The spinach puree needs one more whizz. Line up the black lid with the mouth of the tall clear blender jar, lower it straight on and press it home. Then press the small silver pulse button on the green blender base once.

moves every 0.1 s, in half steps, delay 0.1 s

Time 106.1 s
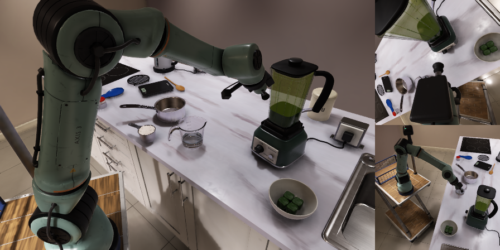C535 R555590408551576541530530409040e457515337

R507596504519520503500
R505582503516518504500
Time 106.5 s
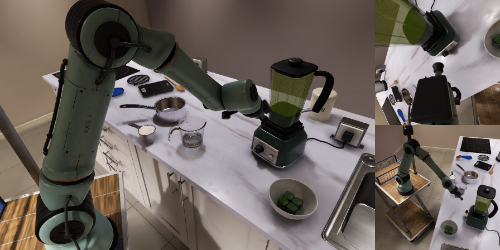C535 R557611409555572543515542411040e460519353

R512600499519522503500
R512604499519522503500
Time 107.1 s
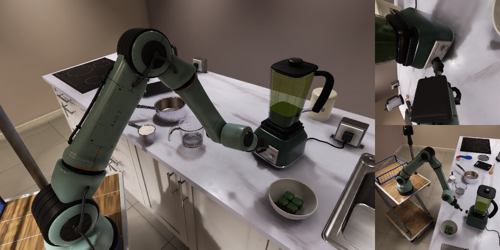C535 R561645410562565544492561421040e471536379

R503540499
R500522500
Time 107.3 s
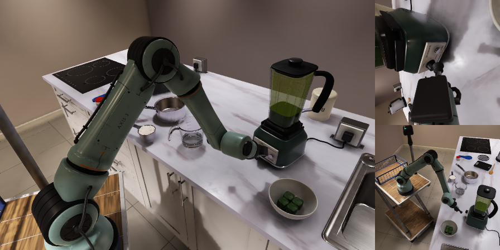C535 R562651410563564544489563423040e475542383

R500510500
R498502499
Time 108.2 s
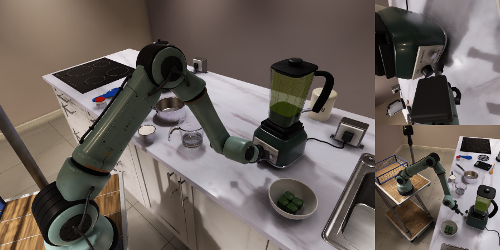C535 R565657412563564544489563423040e479547385

R524518514
R519504512
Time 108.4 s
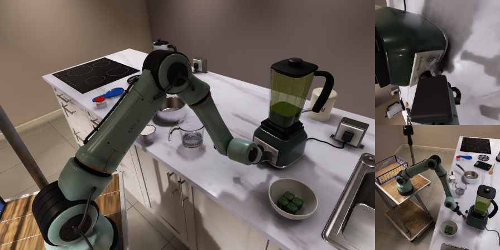C535 R569661414563564544489563423040e482552387

R515498510
R512496508
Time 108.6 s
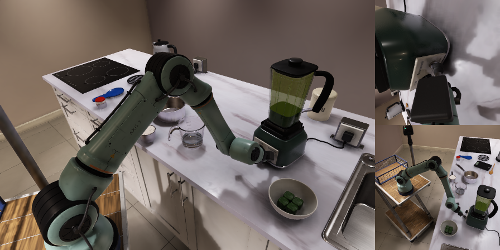C535 R571661415563564544489563423040e483553387

R508496506
hold
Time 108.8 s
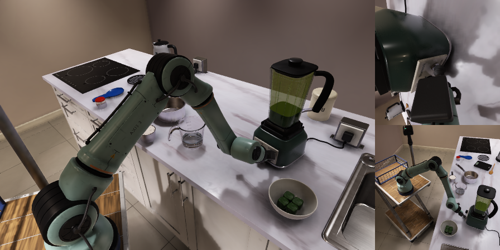C535 R571661416563564544489563423040e483554387

hold
R488498492
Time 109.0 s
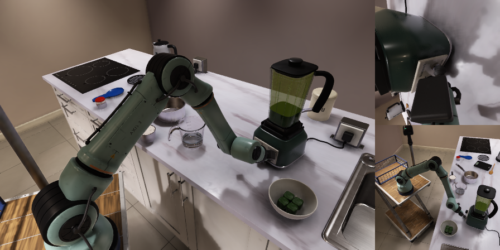C535 R572661416563564544489563423040e483554387

R473492482e485486504
R463468477e471464495
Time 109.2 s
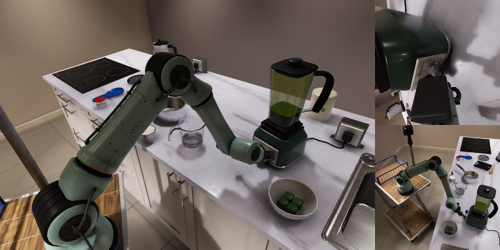C535 R570661415563564544489563423040e483553387

R456442471e463442477
R454430468e457432465
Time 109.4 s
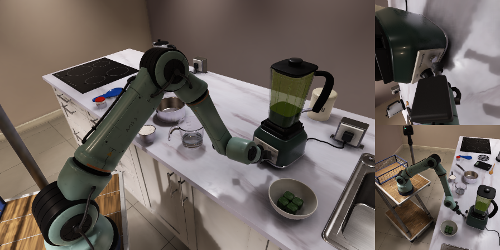C535 R566656412563564544490563423040e480550387

R455430469
R465448476
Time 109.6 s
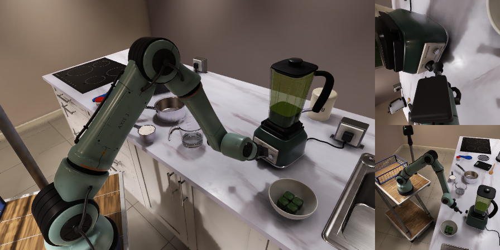C535 R561649409563564544490563423040e475542383

R476466486
R487482494
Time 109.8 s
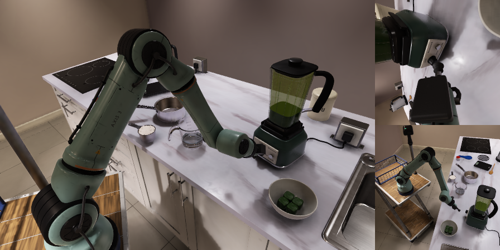C535 R557644406563564544490563423040e471537380

hold
hold
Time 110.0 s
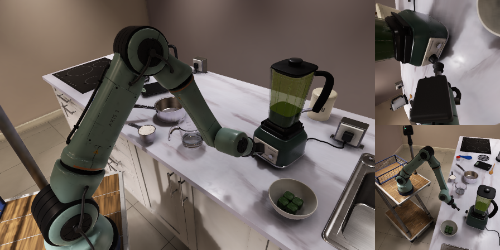C535 R557643406563564544489563423040e470535378

hold
hold
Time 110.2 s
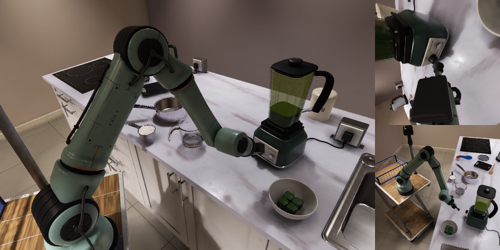C535 R557643406563564544489563423040e470535378

hold
R498498499
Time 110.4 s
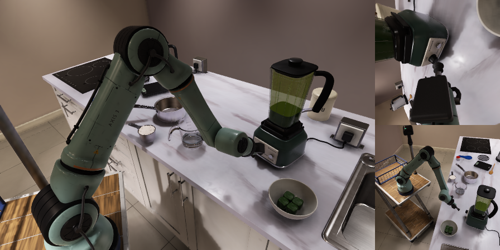C535 R557643406563564544489563423040e470535378

hold
hold
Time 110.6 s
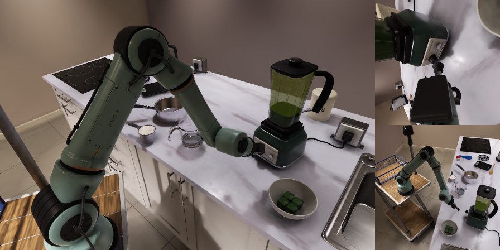C535 R557643406563564544489563423040e470535378

hold
hold
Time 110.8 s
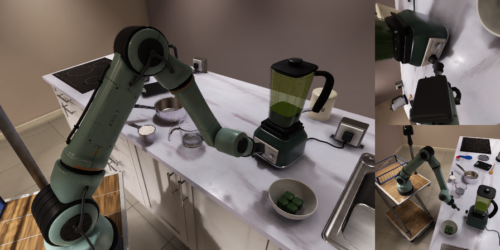C535 R557643406563564544489563423040e470535378

done
